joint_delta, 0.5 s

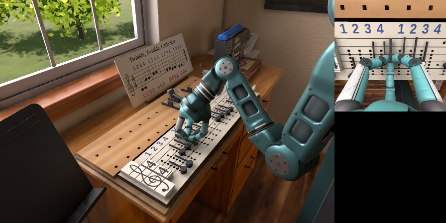R joints 67 3 126 46 -104 116, 291 -268 58, 14 -15 -98, -96 -27 -10, 5, tips 0 -10 152, 10 6 151, -9 5 151. Torso joints 635. Base. Camera 432 315 528, -11 -84 -53, -99 15 -3

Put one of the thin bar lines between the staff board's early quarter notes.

R500494490497512488495t500509495i490493494m509494495 B500500500
